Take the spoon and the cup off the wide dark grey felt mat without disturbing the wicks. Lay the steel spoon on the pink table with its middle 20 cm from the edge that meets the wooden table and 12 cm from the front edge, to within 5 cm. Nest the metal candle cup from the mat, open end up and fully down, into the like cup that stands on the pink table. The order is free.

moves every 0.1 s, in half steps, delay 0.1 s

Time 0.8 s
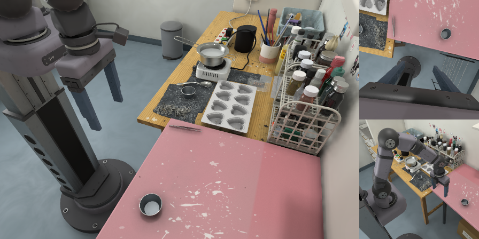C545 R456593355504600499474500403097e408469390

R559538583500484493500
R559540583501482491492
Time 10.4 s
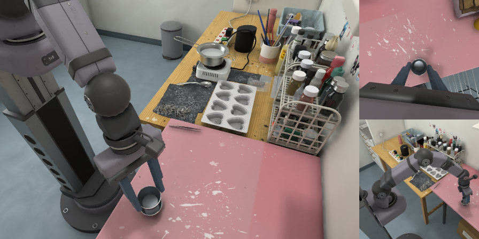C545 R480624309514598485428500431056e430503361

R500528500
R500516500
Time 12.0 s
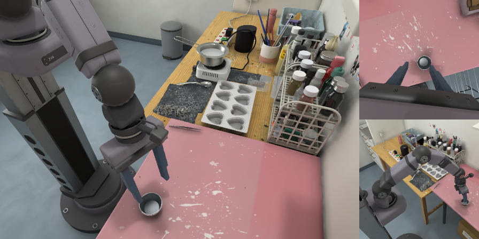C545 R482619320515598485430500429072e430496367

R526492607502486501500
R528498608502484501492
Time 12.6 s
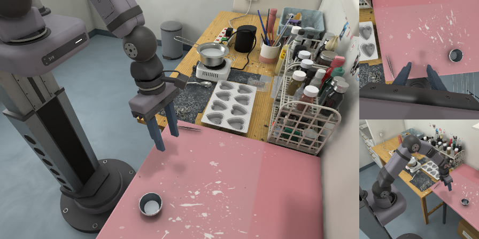C545 R491618355516598489445500417053e435488384

R528500608502478501500
R528500608502476501492
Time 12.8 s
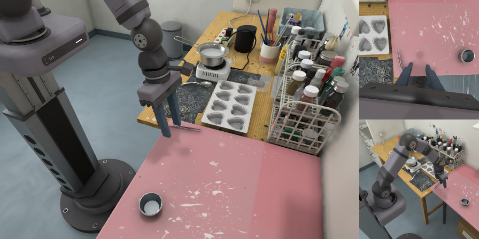C545 R494618367517598490452499412045e436488390

R525500609502478501500
R525500609502478501495
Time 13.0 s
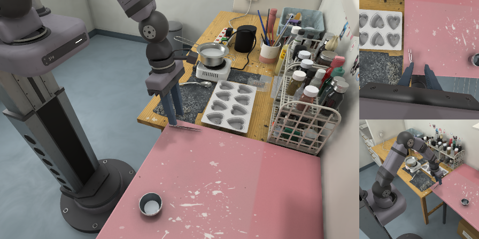C545 R497618379517598492460499409037e438487396

R526500610502478501500
R528502608502478501500
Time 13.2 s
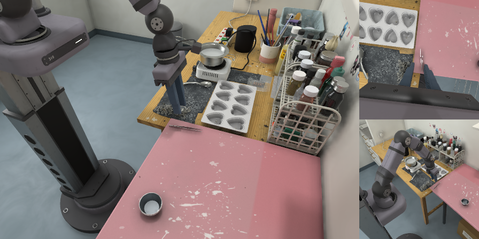C545 R499618391517598493467499405032e439487402

R528500608502478501500
R528500608502480501500
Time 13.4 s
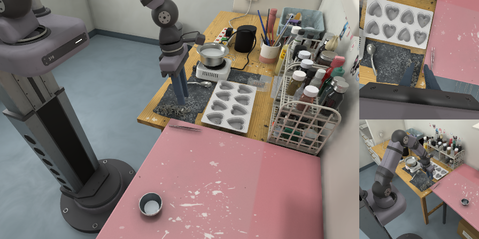C545 R502618402517598495475499403032e440488407

R525500609502482501500
R525500609503482499500
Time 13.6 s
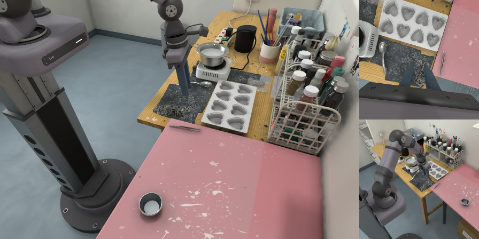C545 R505618414517598496482499402032e442490413

R526502610503484499500
R526506607502486501500
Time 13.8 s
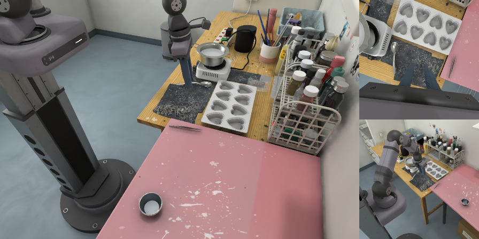C545 R508618426517598498488500401032e443492419

R527518606500490500500
R525532597501494498500
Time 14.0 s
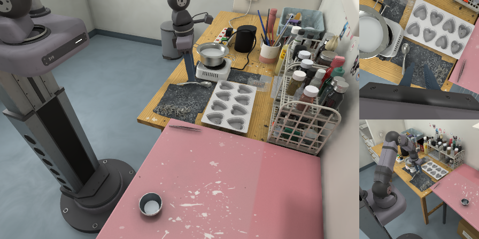C545 R511620438517599498492499400032e444496425

R518548574
R513556548
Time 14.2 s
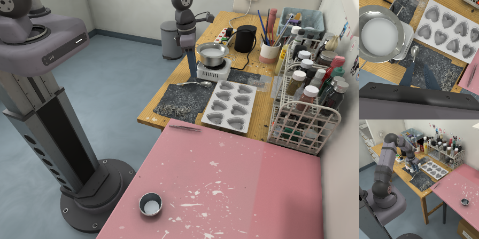C545 R513625446517598498493499400032e446502429

R508550526
R504534512
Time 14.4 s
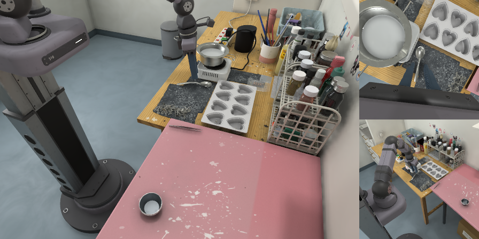C545 R513630449517598498493500400032e448507432

R501520503
R502510501
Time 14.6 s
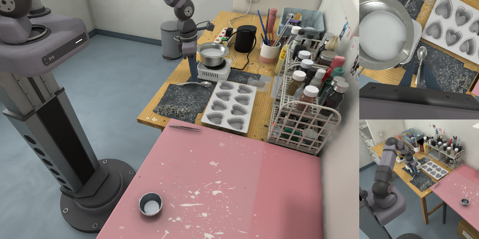C545 R513633450518598499493500400032e449509432

R500506500
hold
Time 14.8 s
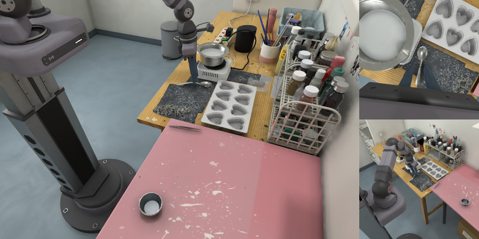C545 R514633450518598499493500400032e449509432

hold
hold
R492504498500500500497
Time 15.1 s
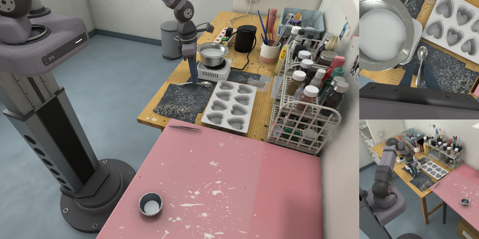C545 R513634450518598499493500400032e449509432

R487512494500502500496
R487518494
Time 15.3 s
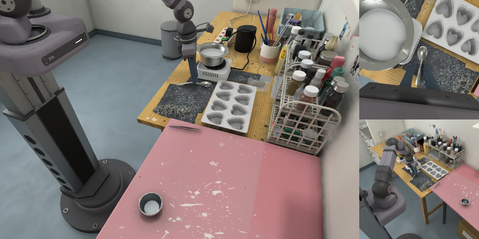C545 R512634450518598499493500400028e449509432

R489522495
R494520499
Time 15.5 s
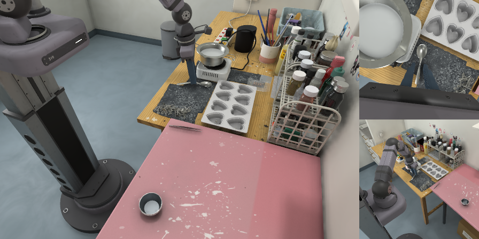C545 R511636449518598499492500400028e449510432

R498514499
R500508500
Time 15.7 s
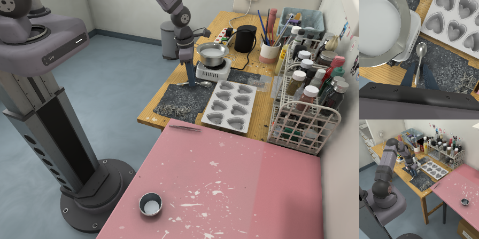C545 R510638449518598499492500400028e450511432

hold
hold
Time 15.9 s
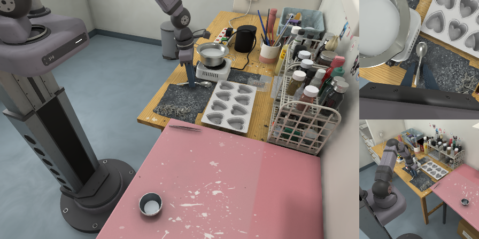C545 R510639449518598499492500400028e450511432

R502500501500500500472
hold
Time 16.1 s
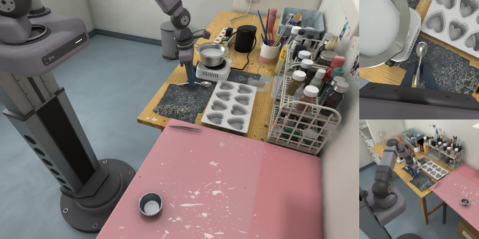C545 R511639449518598499492500400028e450511432

R500500500
hold
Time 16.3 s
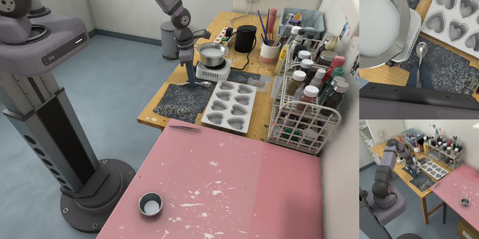C545 R511639449518598499492500400008e450511432

hold
hold
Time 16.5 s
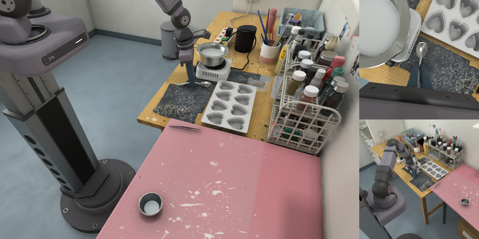C545 R511639449518598499492500400008e450511432

hold
hold
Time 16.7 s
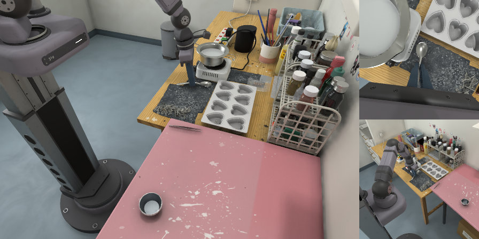C545 R511639449518598499492500400008e450511432

hold
hold
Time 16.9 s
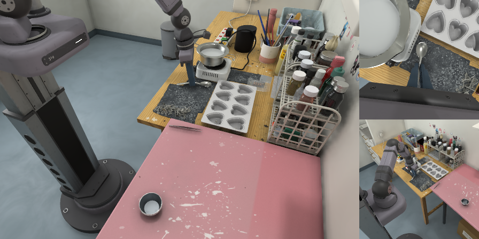C545 R511639449518598499492500400008e450511432

hold
R500484500
R499466497
R502444489
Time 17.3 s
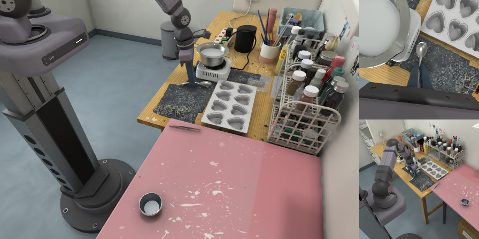C545 R511637449518598499492500400008e449508432

R506430478499502502500
R519434450499504502500
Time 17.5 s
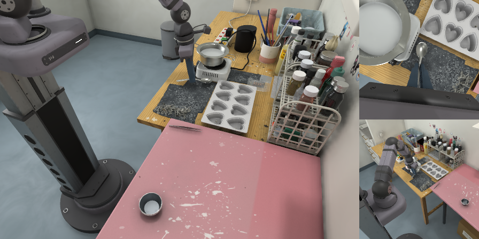C545 R511630447518598499492500400008e447503430

R525452421500508500500
R532474405502512501500
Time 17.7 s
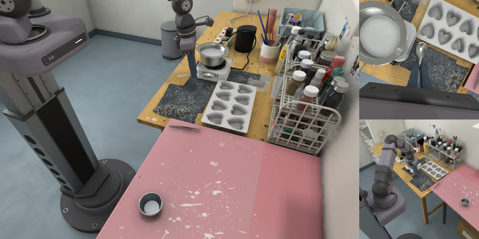C545 R513624441517598498490500400008e447500425

R534488399500516500500
R535498397498518499500
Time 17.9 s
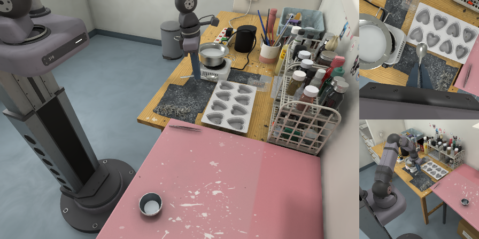C545 R517621430517599498485501401008e448500419

R531500395498520499500
R524500392500522500500
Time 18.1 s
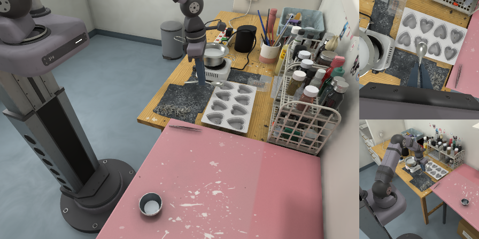C545 R521621419517598496478500402008e450502414

R512500392500524500500
R496500392498524499500
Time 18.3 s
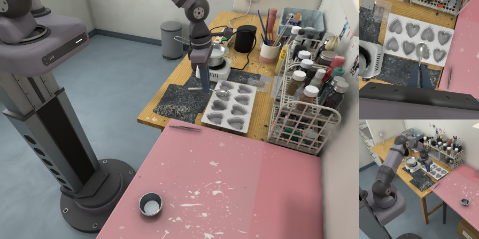C545 R523621408516599496470501405008e451503408

R483498394498524499500
R469498397498524499500
